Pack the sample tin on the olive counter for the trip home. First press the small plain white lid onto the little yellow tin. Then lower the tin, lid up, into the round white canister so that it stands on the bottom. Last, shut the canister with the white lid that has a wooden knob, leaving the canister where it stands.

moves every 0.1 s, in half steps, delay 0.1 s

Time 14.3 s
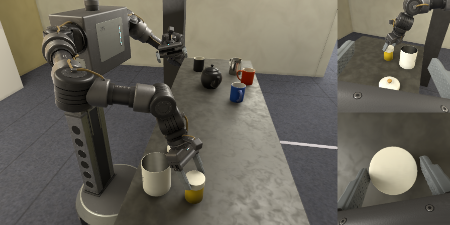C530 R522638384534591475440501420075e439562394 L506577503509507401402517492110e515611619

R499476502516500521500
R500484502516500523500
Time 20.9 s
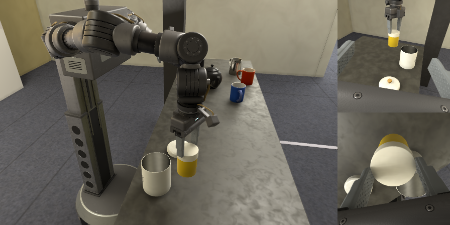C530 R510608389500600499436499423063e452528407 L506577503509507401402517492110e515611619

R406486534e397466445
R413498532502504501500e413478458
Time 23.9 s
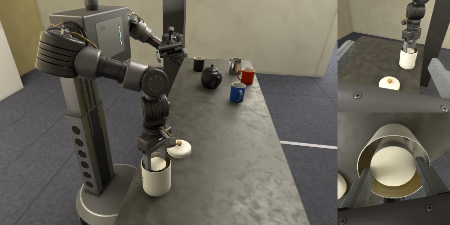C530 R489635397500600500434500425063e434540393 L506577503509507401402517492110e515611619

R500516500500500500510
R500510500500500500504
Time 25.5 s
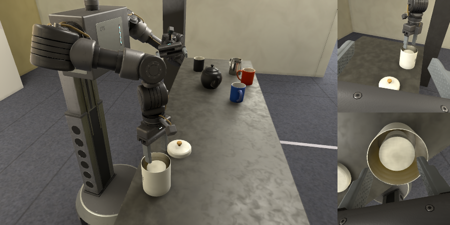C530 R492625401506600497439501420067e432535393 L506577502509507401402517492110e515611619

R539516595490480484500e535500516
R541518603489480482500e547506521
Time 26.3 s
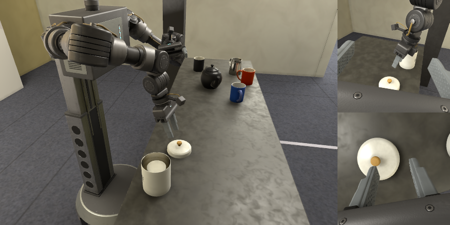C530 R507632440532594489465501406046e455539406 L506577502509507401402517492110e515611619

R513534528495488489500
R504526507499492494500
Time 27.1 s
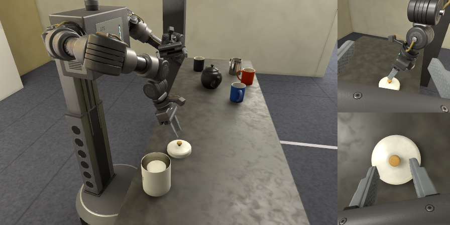C530 R510639446539591489472500404046e457544407 L506577503509507401402517492110e515611619

R504518499e505510503
R508538498e510522506
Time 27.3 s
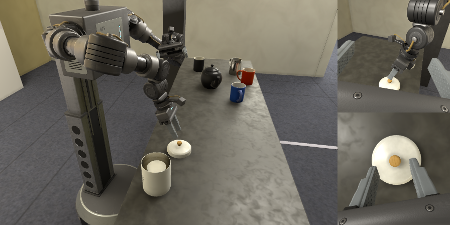C530 R510640446539591489472500404046e458545407 L506577502509507401402517492110e515611619

R512550497
R512550497
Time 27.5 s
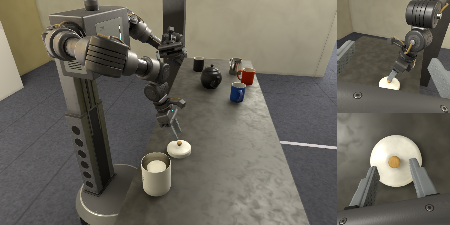C530 R511644445539591489472500404046e459548408 L506577503509507401402517492110e515611619

R509538496500500498500
R503526497
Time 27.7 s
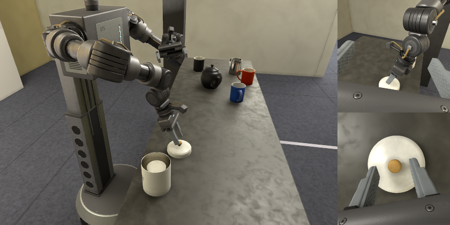C530 R512649445539591489472500404046e459552408 L506577503509507401402517492110e515611619

R502510500
hold
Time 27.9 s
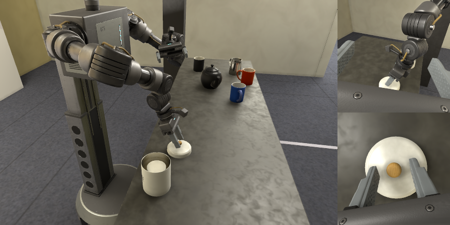C530 R512651445539591488472500404046e459553408 L506577502509507401402517492110e515611619

hold
R500500500500500500461
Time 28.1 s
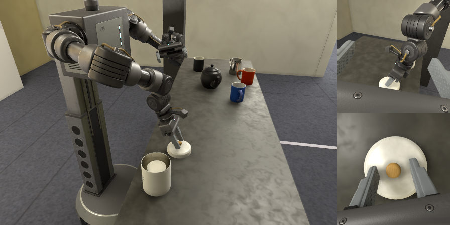C530 R513651445539591488472500404046e459553408 L506577503509507401402517492110e515611619

hold
hold
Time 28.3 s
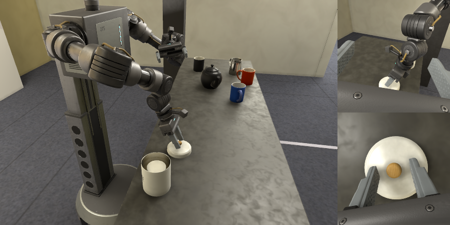C530 R513651445539591488472500404034e459553408 L506577503509507401402517492110e515611619

hold
hold
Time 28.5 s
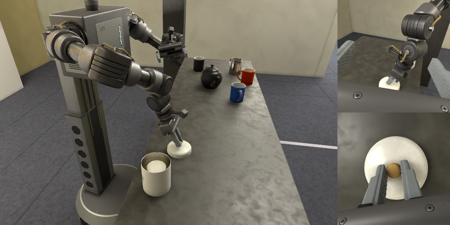C530 R513651445539591488472500404019e459553408 L506577503509507401402517492110e515611619

hold
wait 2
R500478500500502500500
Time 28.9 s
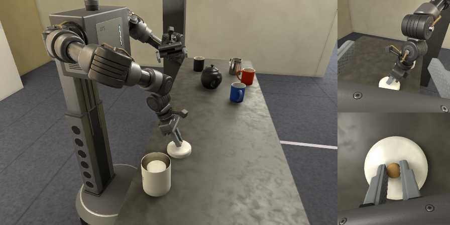C530 R513651445539591488472500404019e459553408 L506577503509507401402517492110e515611619

R500454498500506498500
R497424495498510499500
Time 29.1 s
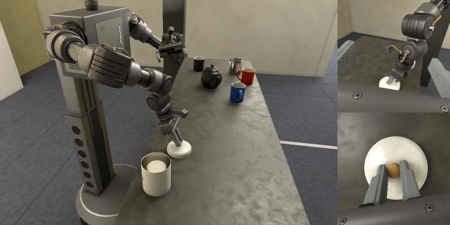C530 R513648445540591488471500404019e459550408 L506577502509507401402517492110e515611619

R491408490498512499500e492430500
R481404472497514497500e472426487
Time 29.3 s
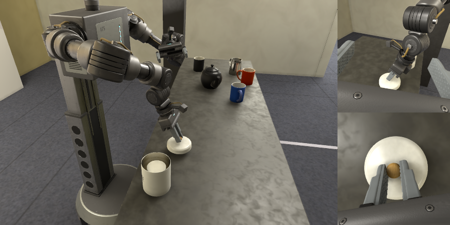C530 R512640444540591486467500405019e458543408 L506577502509507401402517492110e515611619

R467414453497514497500e452434473
R454430431497514497500e432450459
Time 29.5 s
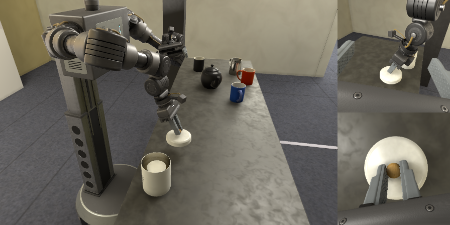C530 R510630441541590483463499407019e453536405 L506577503509507401402517492110e515611619

R446448419500514498500e418466453
R442464411499518496500e411482450
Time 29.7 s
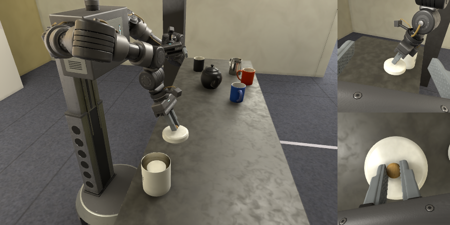C530 R503622431541589480457499410019e445533400 L506577503509507401402517492110e515611619

R440474410497522495500e412494454
R438484409495524495500e413504458
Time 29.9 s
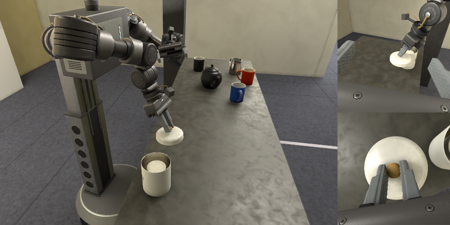C530 R497620422541588476450500413019e435532395 L506577502509507401402517492110e515611619

R441490412495526495500e416508463
R447494423497524495500e425510472
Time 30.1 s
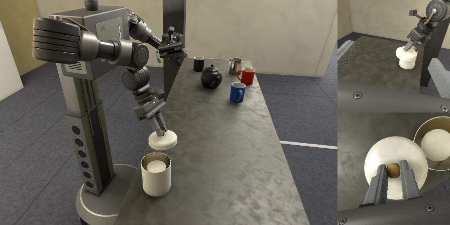C530 R492619414540587473445499417019e426533391 L506577503509507401402517492110e515611619

R457496435497520495500e437510479
R470498456497512497500e458506488
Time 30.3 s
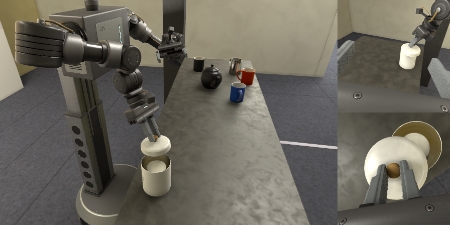C530 R487618407540586468438500422019e419534389 L506577503509507401402517492110e515611619

R483498475498508499500e478504493
R494498491
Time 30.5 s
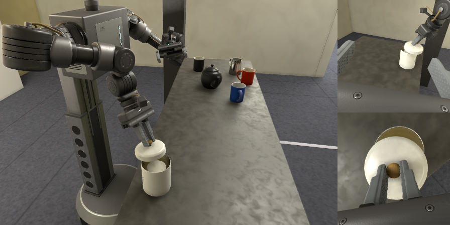C530 R484618402539585466435500424019e416534388 L506577502509507401402517492110e515611619

hold
hold
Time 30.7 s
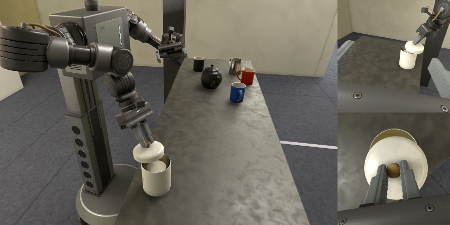C530 R483618402539585465434500425019e416535388 L506577503509507401402517492110e515611619

hold
R508504492
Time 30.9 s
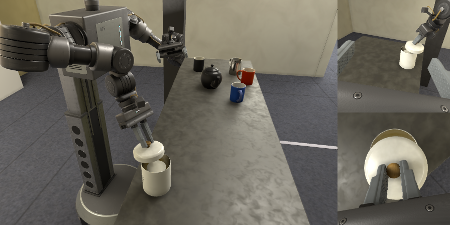C530 R483618402539585465434500425019e416534388 L506577503509507401402517492110e515611619

R518510483500498498500
R524514481
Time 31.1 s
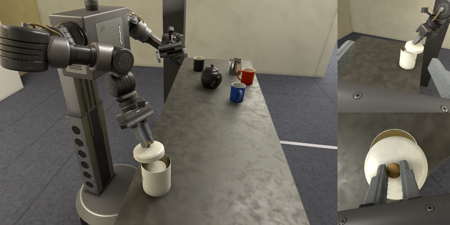C530 R484618401539585465434500425019e416536388 L506577503509507401402517492110e515611619

R522516482
R514516490
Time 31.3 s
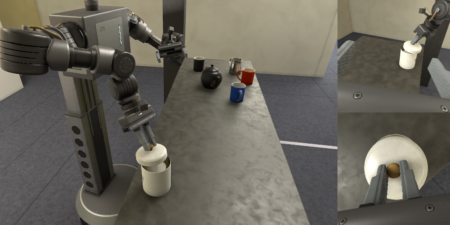C530 R488621398539585466434500425019e417537388 L506577502509507401402517492110e515611619

R507512494
R503508497
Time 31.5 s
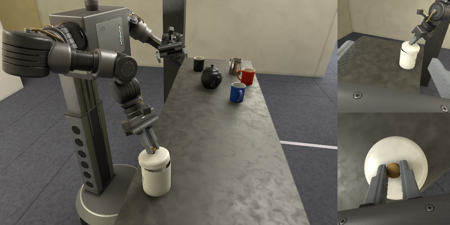C530 R488622398540585466434500424019e417538387 L506577502509507401402517492110e515611619

R505504497
R507500496500500502500
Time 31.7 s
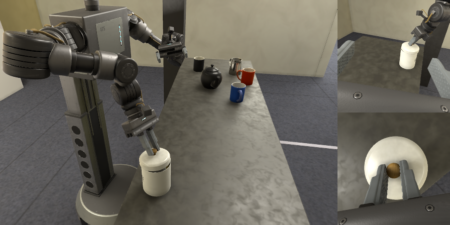C530 R489623397540585465434500425019e417538387 L506577503509507401402517492110e515611619

R507500496503500503500
R505502497505500505500
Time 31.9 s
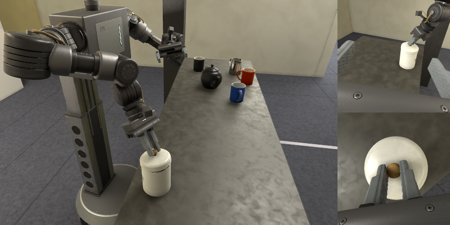C530 R490623397538586466434500424019e418538388 L506577502509507401402517492110e515611619

R503502495506500507500
R503504497506500509500
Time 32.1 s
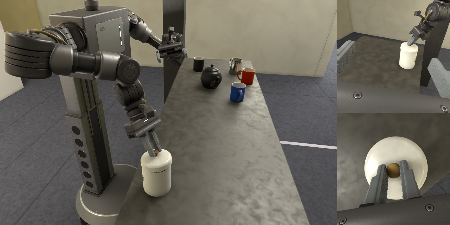C530 R490623396536588468434500424019e418538388 L506577503509507401402517492110e515611619

R503504497508500508500
R501508498506500507500
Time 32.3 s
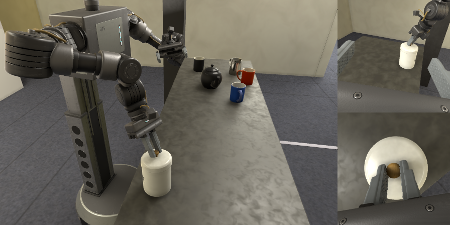C530 R490624396534590471434500425019e419538388 L506577503509507401402517492110e515611619

R501510498503500505500
R500514500
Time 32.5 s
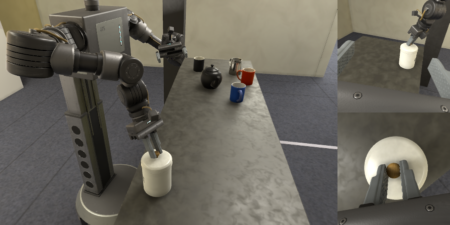C530 R491625396532591472434500424019e420538388 L506577503509507401402517492110e515611619

R500514500
R500510500
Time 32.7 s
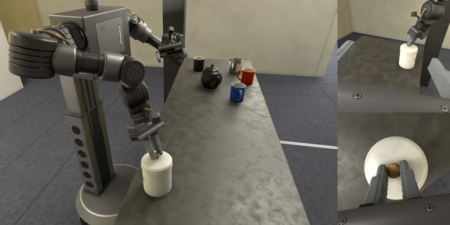C530 R491626396531591472434500425019e420539388 L506577503509507401402517492110e515611619

hold
hold
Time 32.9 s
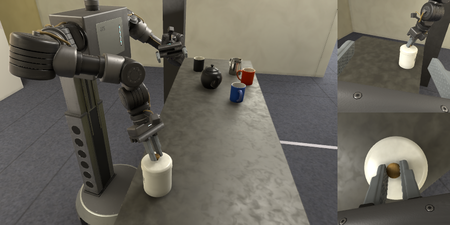C530 R491627396531591472434500425019e420539388 L506577503509507401402517492110e515611619

R500510500500500500500
R500518500
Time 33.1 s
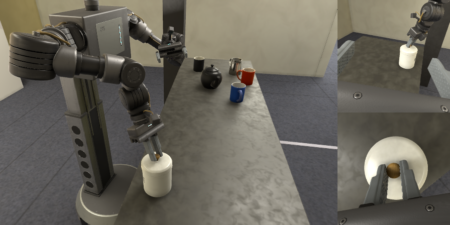C530 R491627396531591472434500425019e420539388 L506577503509507401402517492110e515611619

R498526500
R498536500e506508500
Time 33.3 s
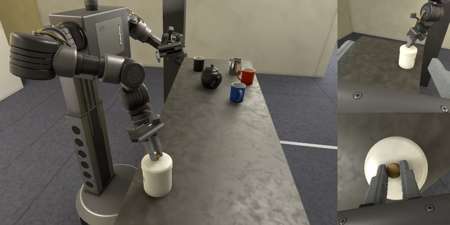C530 R491627396532590472434500425019e420540388 L505577503509507401402517492110e515611619

R498542499e511512501
R498546499
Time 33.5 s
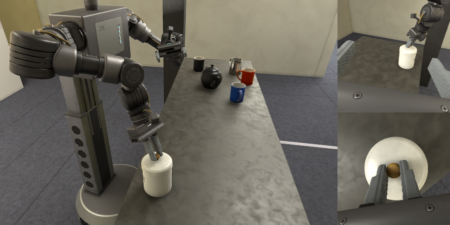C530 R491627396533590471434500425019e421539388 L505576504509507401402517492110e515611619

R497548497
hold
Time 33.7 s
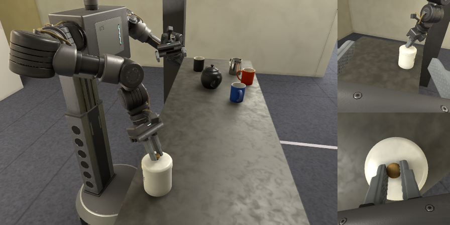C530 R491627396534589470434500425019e421539388 L505577504509507401402517492110e515611619

hold
R497536497
R497526497
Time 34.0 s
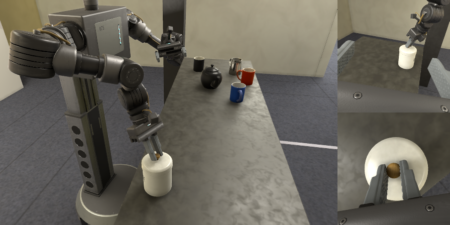C530 R491627396534589470434500425019e421539388 L505577504509507401402517492110e515612619

R497516497
R497508497503500505510
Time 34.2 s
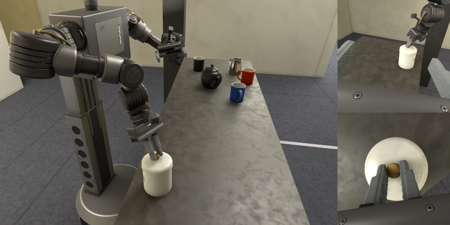C530 R491627396533590471434500425019e420539388 L506577503509507401402517492110e515611619

R499508496503500505509
hold
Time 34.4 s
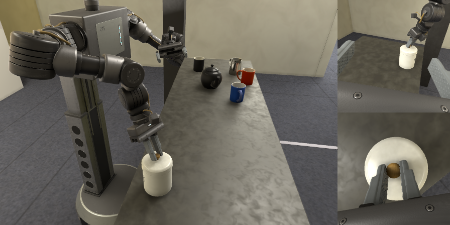C530 R491627396532590472434500425026e420539388 L506577503509507401402517492110e515611619

R500504498
R498498500
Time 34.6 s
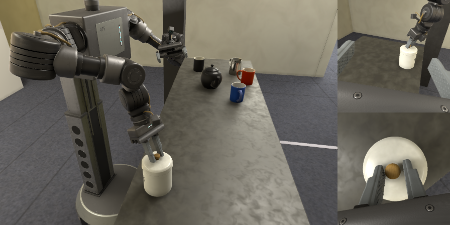C530 R491627396532591472434500425028e421539388 L506577503509507401402517492110e515611619

R498482500
R498460500500500500540
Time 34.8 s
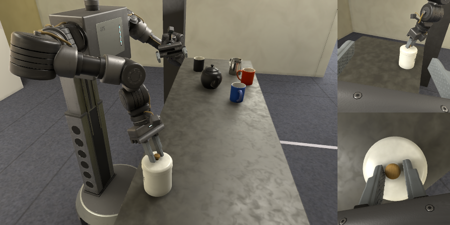C530 R491627396531591473434500425028e420538388 L506577503509507401402517492110e515611619

R492436508500500500540
R483420515500500500540
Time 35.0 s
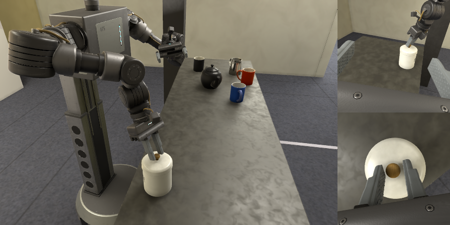C530 R490622396531591473434500425028e419536388 L506577502509507401402517492110e515611619

R478426520500500500540
R476442520500500500540e483462506
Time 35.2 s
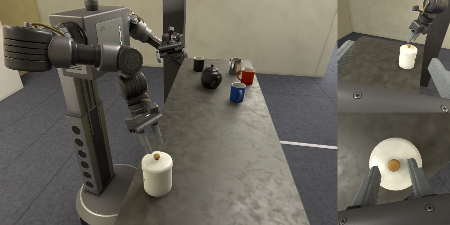C530 R488612398532591473435500424063e416532388 L506577503509507401402517492110e515611619

R481464515500500500540e487470505
R488478509500500500533e495488503
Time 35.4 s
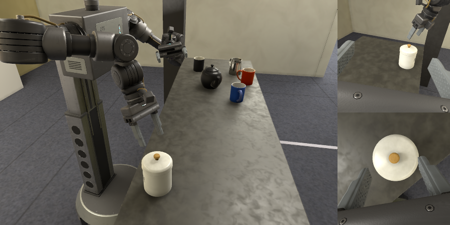C530 R486608400532591473434500424084e414528389 L506577503509507401402517492110e515611619

Re498498500
hold
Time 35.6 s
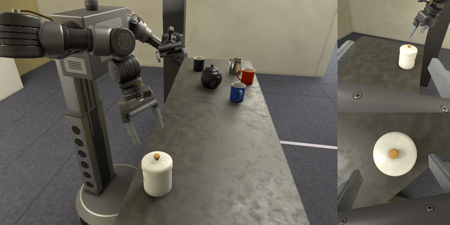C530 R485606401532591473435500424110e414528389 L506577503509507401402517492110e515611619

hold
hold
